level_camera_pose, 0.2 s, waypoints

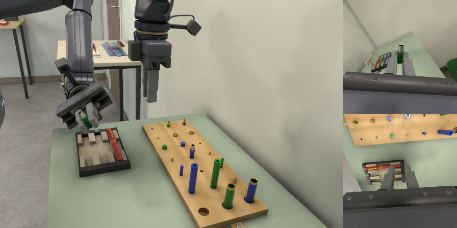R -35 207 532, -1 100 0, 36 0 -93, 22. L -144 239 438, 36 0 -93, -81 51 -31, 10. Base. Camera 374, 3 43 90, 100 -6 0
R491552383499600500536500407022 L464560360536500407419551469010 B500500500

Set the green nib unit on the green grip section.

R496558394500600500536500407022 L464560359536500407448583480000
